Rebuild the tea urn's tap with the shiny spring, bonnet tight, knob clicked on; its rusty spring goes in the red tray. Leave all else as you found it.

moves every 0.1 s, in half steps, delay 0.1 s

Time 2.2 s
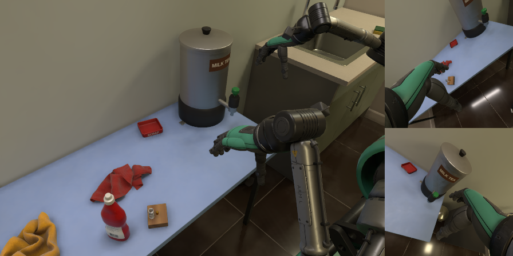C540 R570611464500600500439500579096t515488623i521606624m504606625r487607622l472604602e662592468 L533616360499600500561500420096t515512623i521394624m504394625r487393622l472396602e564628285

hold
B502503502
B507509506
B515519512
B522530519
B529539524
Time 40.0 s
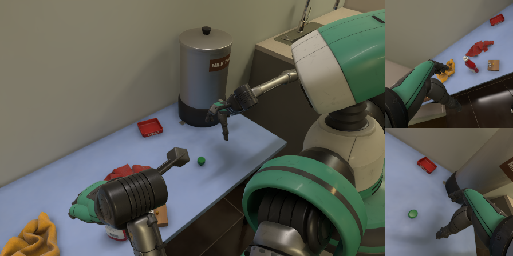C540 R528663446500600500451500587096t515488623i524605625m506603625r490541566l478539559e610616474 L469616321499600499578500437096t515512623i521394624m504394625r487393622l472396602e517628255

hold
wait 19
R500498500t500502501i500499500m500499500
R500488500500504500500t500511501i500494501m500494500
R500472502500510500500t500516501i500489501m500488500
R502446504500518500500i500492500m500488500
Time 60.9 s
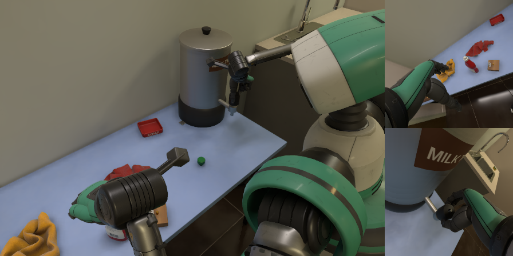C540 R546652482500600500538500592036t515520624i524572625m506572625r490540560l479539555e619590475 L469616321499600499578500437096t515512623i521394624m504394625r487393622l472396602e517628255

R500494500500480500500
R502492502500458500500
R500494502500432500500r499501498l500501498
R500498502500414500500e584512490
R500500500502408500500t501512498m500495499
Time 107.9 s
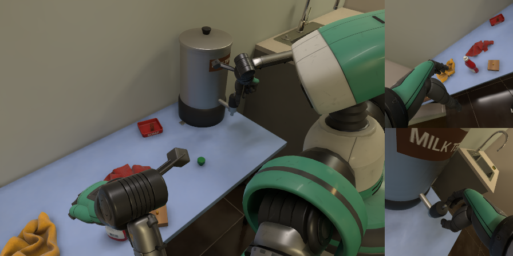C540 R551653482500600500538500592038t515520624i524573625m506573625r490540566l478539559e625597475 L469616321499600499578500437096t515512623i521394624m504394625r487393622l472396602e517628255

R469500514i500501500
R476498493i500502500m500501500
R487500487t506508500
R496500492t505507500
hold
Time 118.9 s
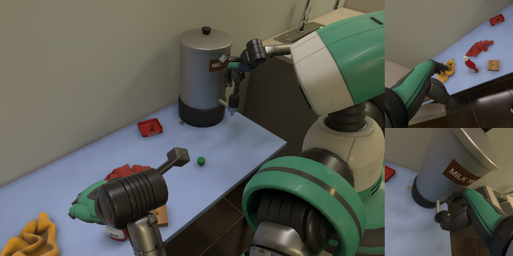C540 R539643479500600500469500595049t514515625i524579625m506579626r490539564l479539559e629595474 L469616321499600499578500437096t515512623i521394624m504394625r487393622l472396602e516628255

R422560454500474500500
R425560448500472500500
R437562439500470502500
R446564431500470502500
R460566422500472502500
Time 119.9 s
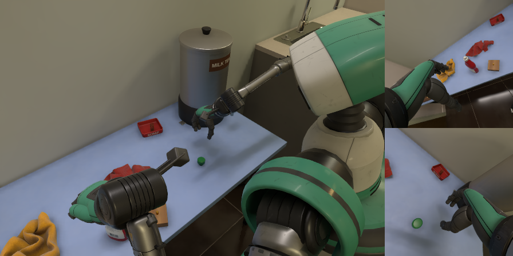C540 R515674445501600500431501572049t514515625i524579625m506579626r490540566l479539559e599602474 L469616321499600499578500437096t515512623i521394624m504394625r487393622l472396602e516628255

R499538440500486502500
R500524462500490502500
R499510482
R500502494
hold
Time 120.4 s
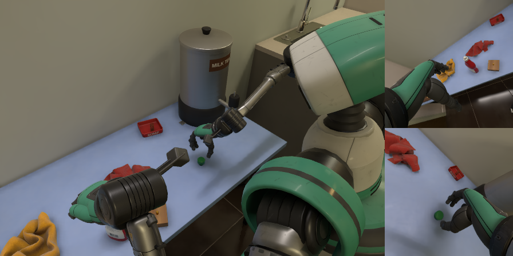C540 R514681433500600500424500565049t514515625i524579625m506579626r490540566l479539559e594606472 L469616321499600499578500437096t515512623i521394624m504394625r487393622l472396602e516628255

hold
R500514500t501501500m500499500
R502530500t501510499i499495500m500495499r500500499l500500499
R502544500500498498500t501502500i500498500m500497500r500500501l500500501
R502546500t501507499i500496500m500496499r500501500l500500499
R502540500500498500500t500498500i500499500m501500500r500500501l500500501
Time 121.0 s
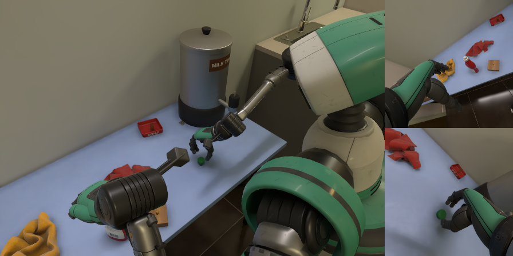C540 R514687433501600500424501565041t515520624i524576625m506576625r490540566l479539560e593609471 L469616321499600499578500437096t515512623i521394624m504394625r487393622l472396602e516629255

R502526500
R500512500
R500504500
hold
hold
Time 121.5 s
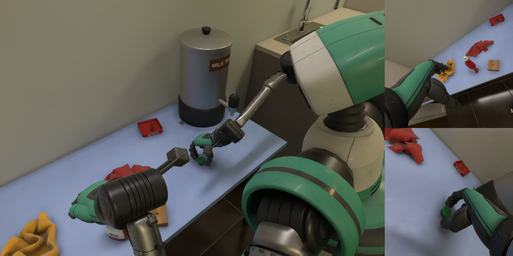C540 R515692433500600500424500565041t515518624i523575625m507575625r490540566l478539560e592611471 L469616321499600499578500437096t515512623i521394624m504394625r487393622l472396602e516628255

hold
R500498498t500505500i500495500m500495500
R500498498500498500500
Rm500495500
Rt500504500i500495500m500495500
Ri500495500m500495500
Rt500503500m500495500
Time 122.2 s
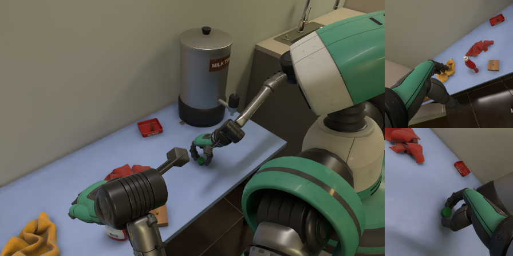C540 R514692433500600500423500564029t515524624i523568625m507569625r490540566l478539560e592611471 L469616321499600499578500437096t515512623i521394624m504394625r487393622l472396602e516628255

Rt500504500i500495500m500495500
Rt500499500i500501500m500495500
Rt500503499i500499499m499499499l500500499
Rt500509498i499496499m499498499r500500498l500500498
Rt501513497i499495499m499497498r500500497l501500497
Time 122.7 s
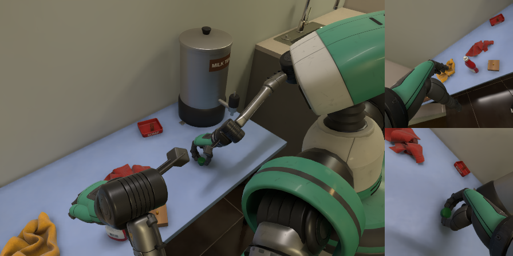C540 R514692433500600500423500564026t515524624i524566625m506565625r490540566l478539560e592611471 L469616321499600499578500437096t515512623i521394624m504394625r487393622l472396602e516629255

Rt500509498
Rt501509498r500500497l501501497
Ri500495498r500500497
Rl501500498
R500492500t500510498m500496498r500500497l500500498
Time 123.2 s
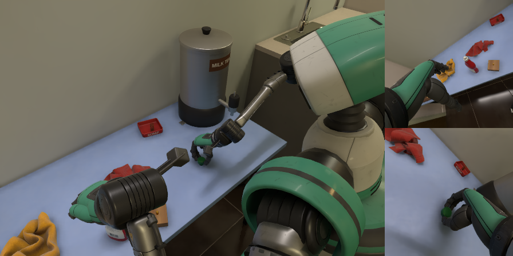C540 R515692433500600500423500564024t515526624i524565625m506565625r490540562l479540555e592611471 L469616321499600499578500437096t515512623i521394624m504394625r487393622l472396602e516629255

R500478500i499495499l500500498
R502454506500502500500i499494499r500500497l500500498
R507428518r500501497l500501498
R512414539500506500500
R519414563500510500500t501511498m500495499
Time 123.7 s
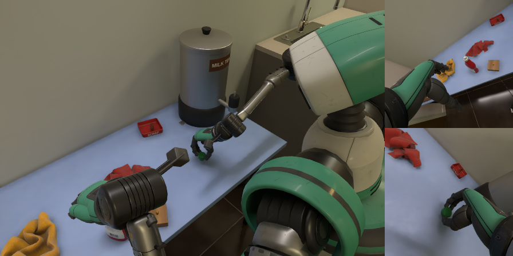C540 R515682435500600500424500565024t515526624i524565625m506565625r491540558l479540552e597605473 L469616321499600499578500437096t515512623i521394624m504394625r487393622l472396602e516628255

R524422577500514500500t501512497r499501499l500501499
R526424583500512500500i499493498
R530426585500512500500t501514497i499492498m500493498r499501499e576466506
R536426582500512500500r500502499e578472502
R542426578500512500500e580476498
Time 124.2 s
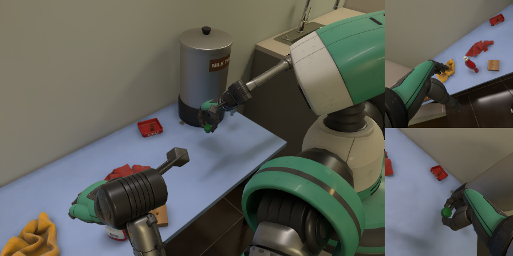C540 R521662455500600500431500573023t515526624i524565625m506564625r490542556l478542551e616597476 L469616321499600499578500437096t515512623i521394624m504394625r487393622l472396602e516629255

R548424576500512500500
R556426571500512500500
R561426565500512498500
R563428561500512498500
R563430559500512500500
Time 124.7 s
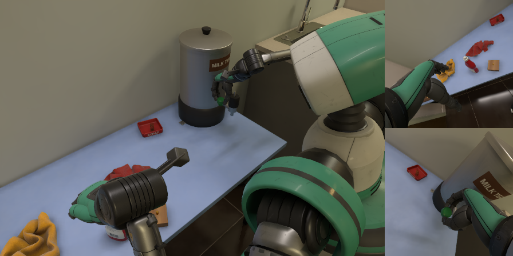C540 R534644473500600499439500579023t515526624i524565625m506564625r490543556l478542551e635594473 L469616321499600499578500437096t515512623i521394624m504394625r487393622l472396602e516629255

R559444551502510500500
R548466542502508498500
R531492528
R517514515
R506520506
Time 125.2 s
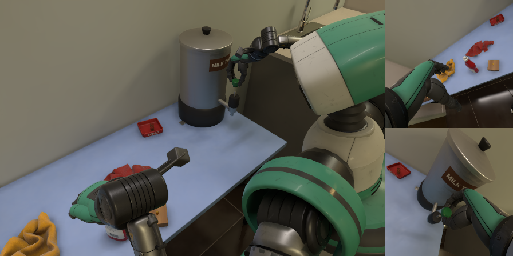C540 R546635484500600500444500583023t515526624i524565625m506564625r490543556l478542551e645597470 L469616321499600499578500437096t515512623i521394624m504394625r487393622l472396602e516629255

R500512500500502500500
hold
R500500498
hold
hold
R500504498
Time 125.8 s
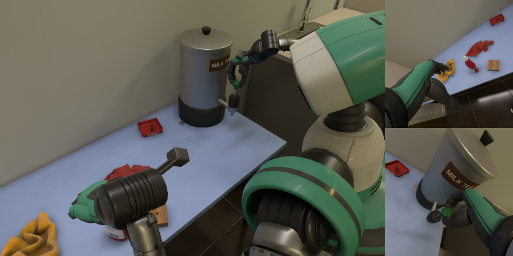C540 R546637484500600500445500584023t515526624i524565625m506564625r490543556l478542551e646597470 L469616321499600499578500437096t515512623i521394624m504394625r487393622l472396602e516628255

R498508496
R498510492
R498508492
R500508494
R500510498t502514496
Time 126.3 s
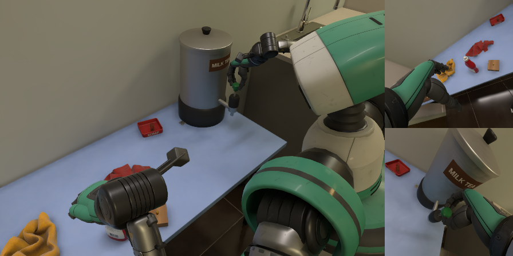C540 R546639483500600500445500584023t515526624i524565625m506564625r490543556l478542551e645597470 L469616321499600499578500437096t515512623i521394624m504394625r487393622l472396602e516628255

R500512500
R500512502
R500512500i498491498
R500512500
R500512498
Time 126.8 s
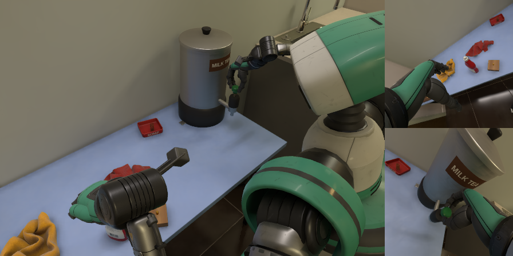C540 R546642483500600500445500584023t515526624i524565625m506564625r490543556l478542551e645598470 L469616321499600499578500437096t515512623i521394624m504394625r487393622l472396602e516628255

R500512500
R502512500
R500500500
R500498500
hold
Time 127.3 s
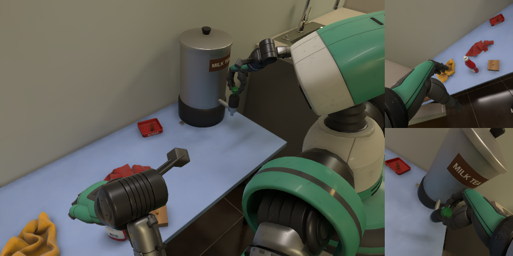C540 R546643482500600500445500584023t515526624i523565626m506564625r490543556l478542551e645598470 L469616321499600499578500437096t515512623i521394624m504394625r487393622l472396602e516629255

hold
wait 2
R502500500t501512497i499493498m501495498
R502500500500502500500t500505499i500497499m500498499
Rt500499500i500501500m500501500
Rt500499500
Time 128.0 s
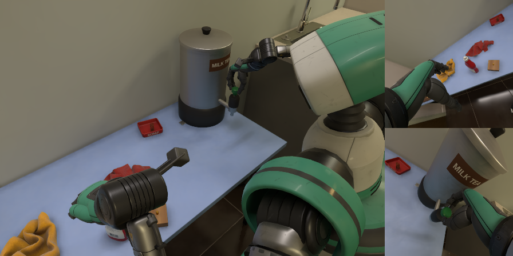C540 R546643483500600500446500584024t515525624i524565626m506564625r490543556l478542551e645598470 L469616321499600499578500437096t515512623i521394624m504394625r487393622l472396602e516628255

Rt500498500i500502500m500502500
R500498500t500498500i500502500m500502500
R500490500500498500500t500496500i500504500m500504500
R500480500t500497500
R500472500t500499500i500504500m500504500r500498504l500499501
R500472500t500501500m500503500r500499504l501498505
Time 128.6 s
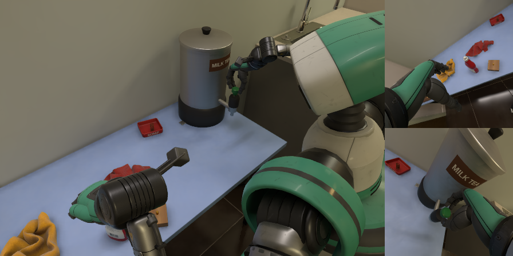C540 R546641483500600500445500584033t515521624i524570626m506569625r490543556l478542551e645598470 L469616321499600499578500437096t515512623i521394624m504394625r487393622l472396602e516628255

R500482498r500498507l500499504
Rl500499503
R500498500r500500503l500500502
Rr500500502
Rr500500502l500500502
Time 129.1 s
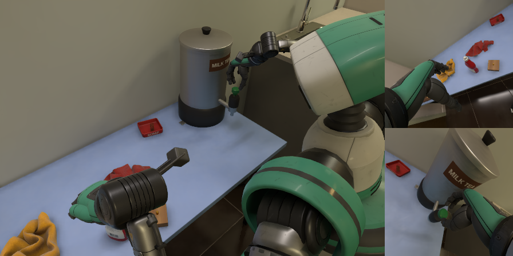C540 R546638483500600500445500584035t515522624i524572626m506572625r490541564l478540557e645597470 L469616321499600499578500437096t515512623i521394624m504394625r487393622l472396602e516628255

R500500502t500504500i500494500m500495500r500499503l501499503
R498500506
R498500506t500504500i500494500m500495500
Rt500504500i500494500m500495500
Ri500494500m500495500
Rt499504500i500494500m500495500
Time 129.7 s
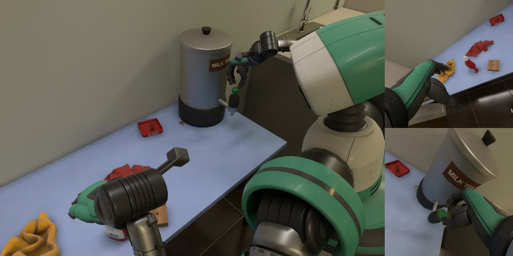C540 R546638483500600500445500584022t516527624i524564626m506565626r490540566l479539559e645597470 L469616321499600499578500437096t515512623i521394624m504394625r487393622l472396602e516628255

Rt499504500i500493499m500494499
Rt500504500i500493500m500494500
Rt500504500i500494500m500495500
Rt500504500i500495500m500495500
R500502500t500504500i500495499m500495500
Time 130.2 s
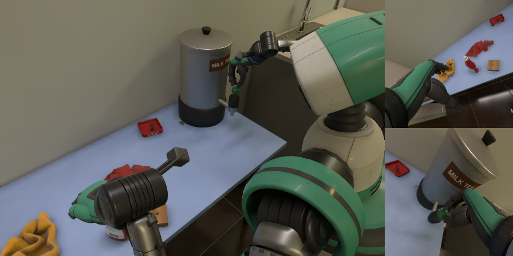C540 R546638483500600500445500584007t515533624i524554626m506556625r490540566l479539559e645597470 L469616321499600499578500437096t515512623i521394624m504394625r487393622l472396602e516628255

R500506500t500504500m500495500
R500510500t500505500i500498500m500496500
R500512500t500505500
R500512500t500505500
R500516500t500505500
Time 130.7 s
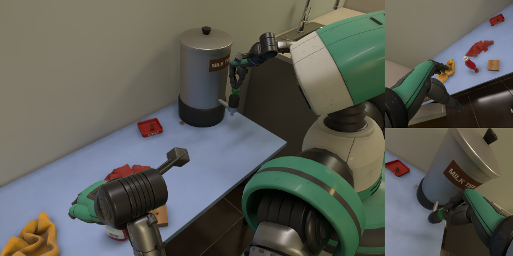C540 R546639483500600500445500584000t515539624i524550626m506550625r490540566l479539559e645598470 L469616321499600499578500437096t515512623i521394624m504394625r487393622l472396602e516628255

R500522502t501505499i499498499m500498499r500500499
R500526504t501511496i498495498m500495497r500500497l500501498
R500528504t502514495i498494498m500494497l501500497
R500534504t502515494i498494498m499494497r500500497l501500497
R500538506r500500497l501500497
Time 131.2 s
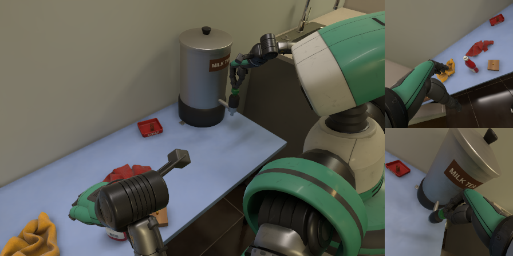C540 R546639483499600500445499583000t514541624i523549625m507549624r490540564l479539557e645598470 L469616320499600500578500437096t515512623i521394624m504394625r487393622l472396602e517628255

R500542506m499495497r500500497
R500546508r500500497l500500498
R498504508498500498500r500500497l500500498
Rl500500498
Rr500501497l500501498 L496500508
